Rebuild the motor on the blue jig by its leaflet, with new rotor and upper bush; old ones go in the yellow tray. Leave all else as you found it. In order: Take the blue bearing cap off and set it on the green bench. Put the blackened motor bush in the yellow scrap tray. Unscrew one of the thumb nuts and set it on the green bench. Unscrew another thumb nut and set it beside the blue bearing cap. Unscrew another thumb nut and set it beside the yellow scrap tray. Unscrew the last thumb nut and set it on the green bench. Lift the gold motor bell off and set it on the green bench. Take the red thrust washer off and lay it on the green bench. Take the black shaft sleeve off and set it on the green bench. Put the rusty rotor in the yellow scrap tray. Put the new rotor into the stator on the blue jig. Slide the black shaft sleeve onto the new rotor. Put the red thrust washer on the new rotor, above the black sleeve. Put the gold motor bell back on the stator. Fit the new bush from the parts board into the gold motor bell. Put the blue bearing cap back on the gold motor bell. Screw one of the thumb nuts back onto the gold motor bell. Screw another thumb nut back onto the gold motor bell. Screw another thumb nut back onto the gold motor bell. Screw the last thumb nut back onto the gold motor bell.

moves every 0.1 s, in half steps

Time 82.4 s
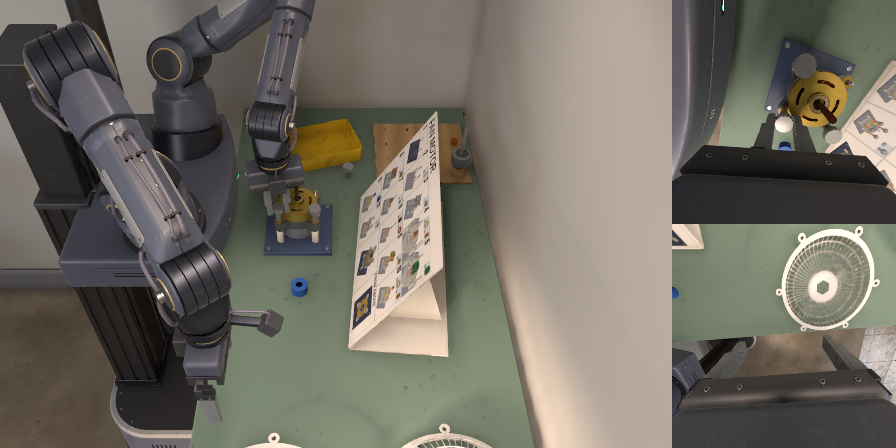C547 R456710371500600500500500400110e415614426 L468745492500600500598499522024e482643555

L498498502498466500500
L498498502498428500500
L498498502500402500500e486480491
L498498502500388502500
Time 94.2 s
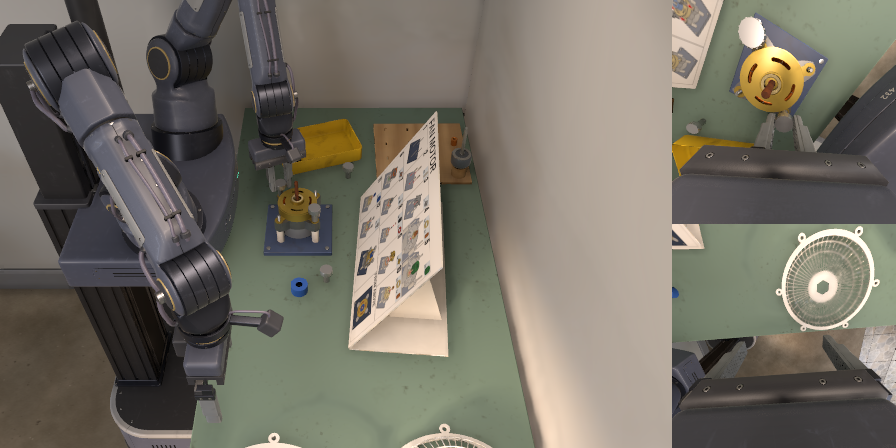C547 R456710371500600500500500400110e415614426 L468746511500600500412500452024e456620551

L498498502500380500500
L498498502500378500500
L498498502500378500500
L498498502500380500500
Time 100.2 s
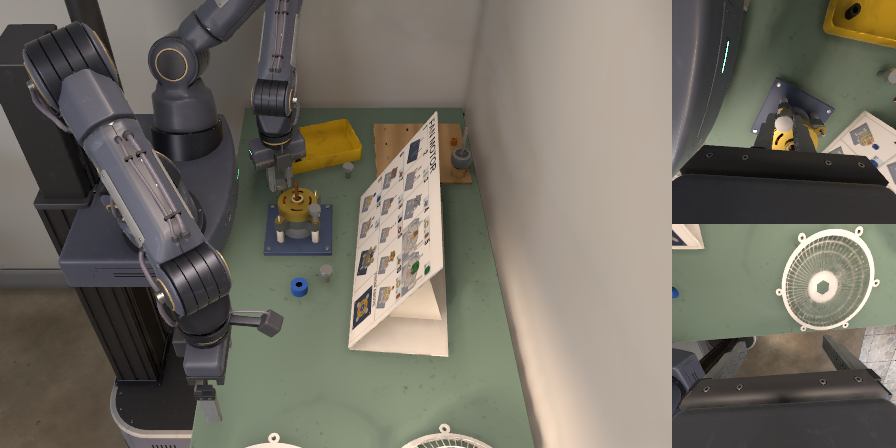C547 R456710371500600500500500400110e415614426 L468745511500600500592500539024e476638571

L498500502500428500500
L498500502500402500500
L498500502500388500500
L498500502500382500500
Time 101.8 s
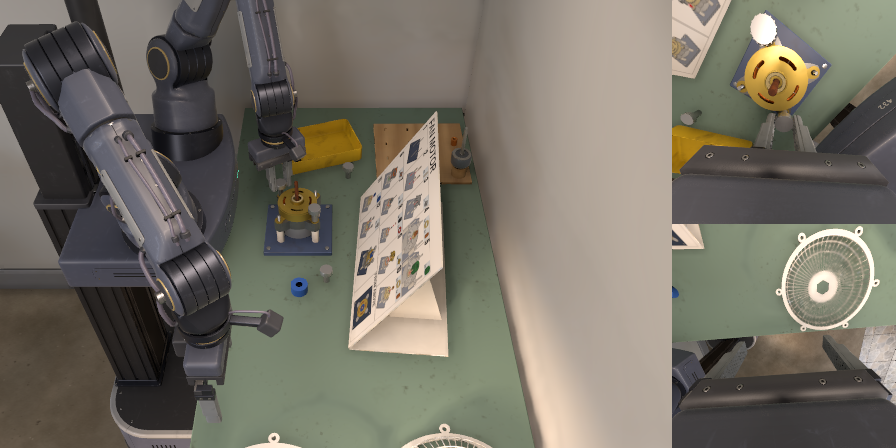C547 R456710371500600500500500400110e415614426 L468745511500600500418500442024e454619549

L498500502500378500500
L500500502500382500500
L500500502500382500500
L500500502500380500500
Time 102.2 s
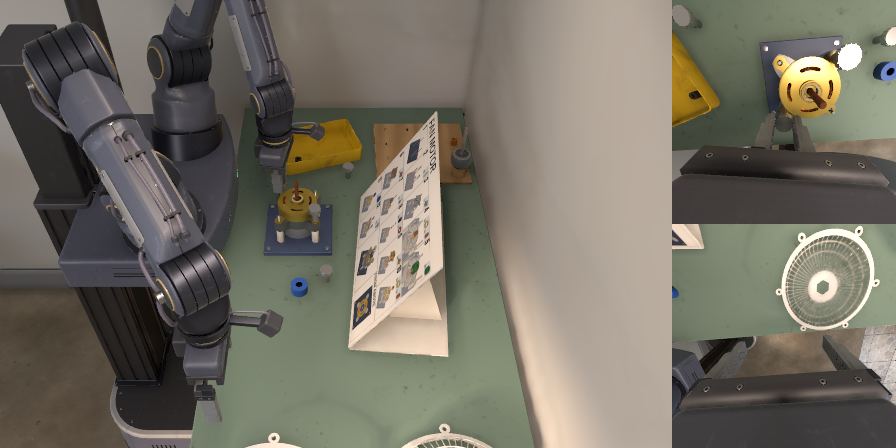C547 R456710371500600500500500400110e415614426 L467745511500600500495500400024e448617542

L500500502500380500500e476496468
L500500502500382500500
L500500502500380500500
L500500502500380500500
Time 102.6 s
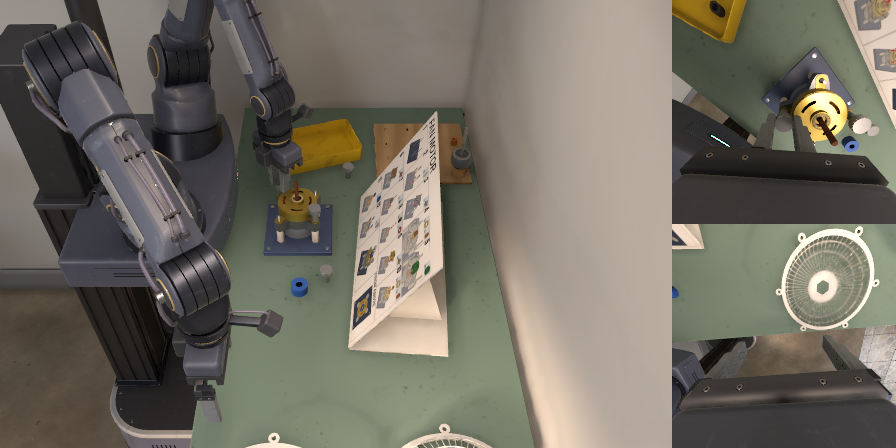C547 R456710371500600500500500400110e415614426 L468745511500600500575500433024e442616535

L500500502500380500500
L498500502500382500500
L498500502500382500500
L498500502500382500500
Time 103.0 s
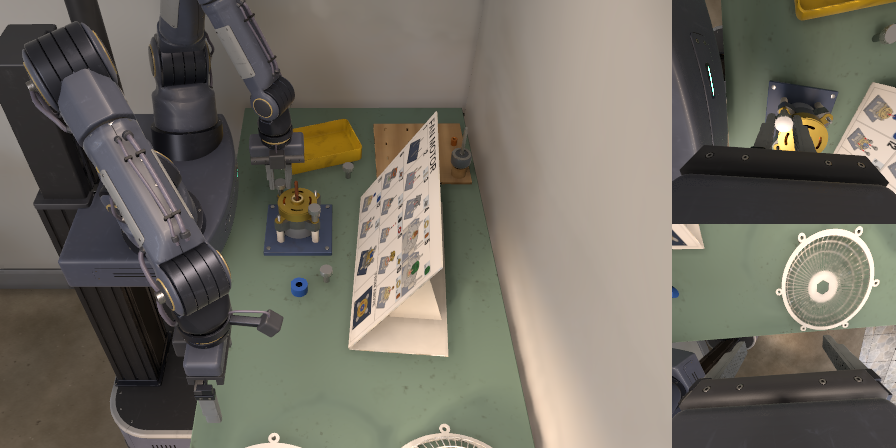C547 R456710371500600500500500400110e415614426 L468745511500600500599500517024e435617526

L498500502500386500510
L498500502500420500509
L498500502500454500500
L498500502500482500500
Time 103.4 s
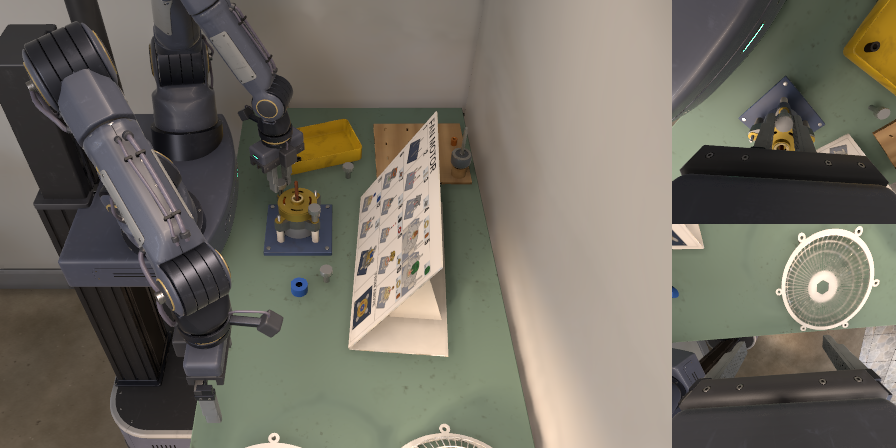C547 R456710371500600500500500400110e415614426 L468745511500600500570500571024e429619520

hold
hold
hold
hold
L500498502500536500500
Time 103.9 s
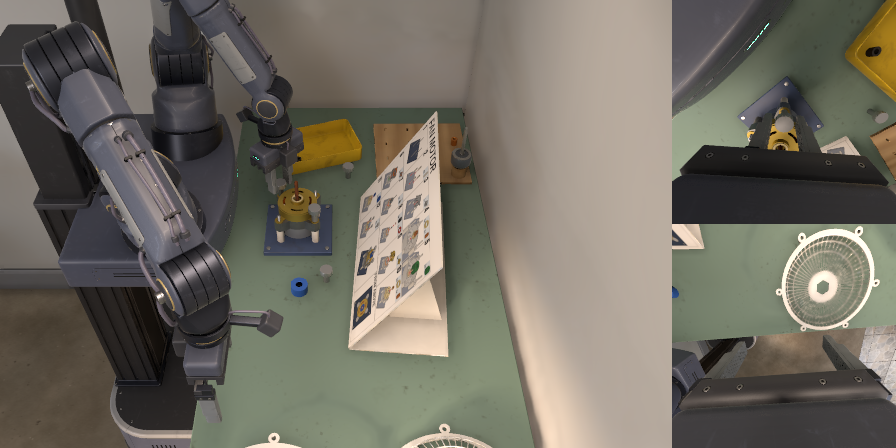C547 R456710371500600500500500400110e415614426 L468745511500600500569500573033e429619519

L500498502500572500500e526490530
L500500502500596500500
L497500504500612500500
L498498502500620500500
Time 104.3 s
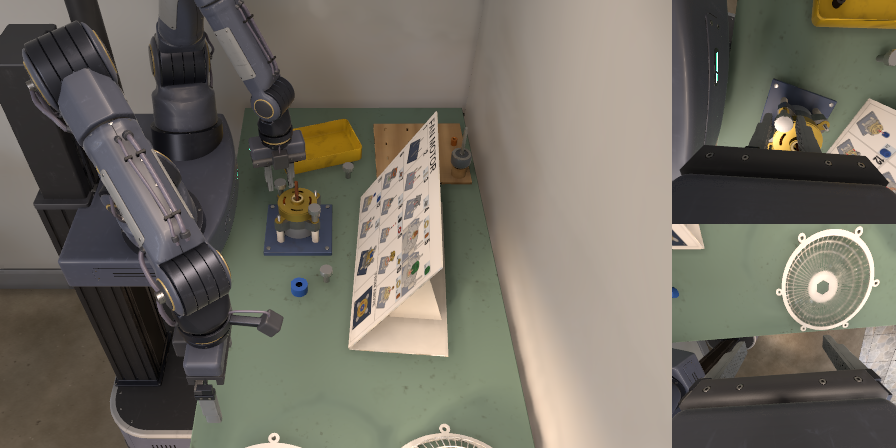C547 R456710371500600500500500400110e415614426 L468745511500600500599500513033e435617526

L498498502500618500500
L500500502500618500500
L500500502500620500500
L498498502500618500500
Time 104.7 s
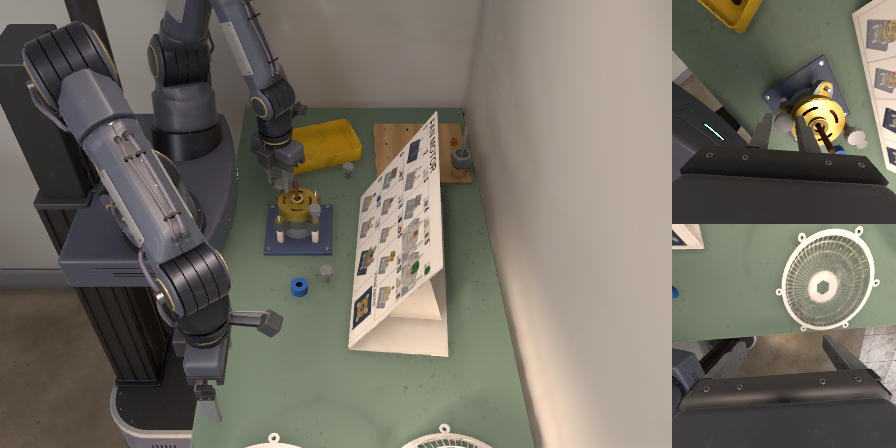C547 R456710371500600500500500400110e415614426 L468745511500600500572500430033e442616534

L498498502500616500500
L497500504500618500500
L498500502500620500500
L498500502500620500500
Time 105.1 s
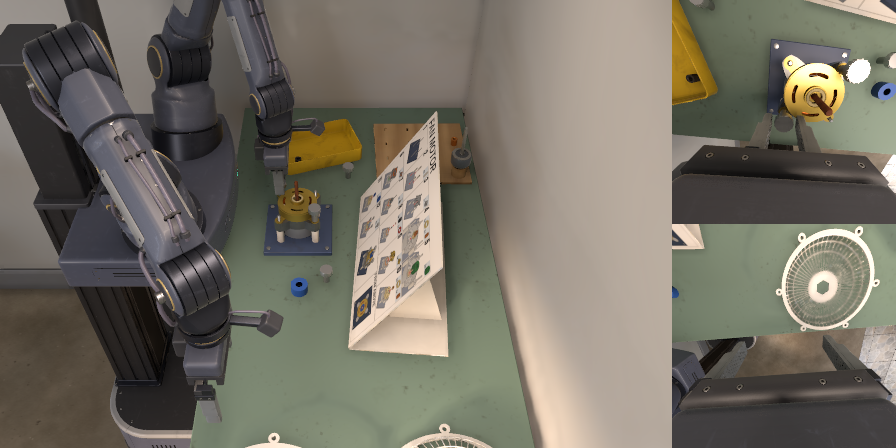C547 R456710371500600500500500400110e415614426 L467745511500600500491500400033e448617542

L500498502500618500500
L500498502500620500500
L498500502500620500500
L498500502500620500500
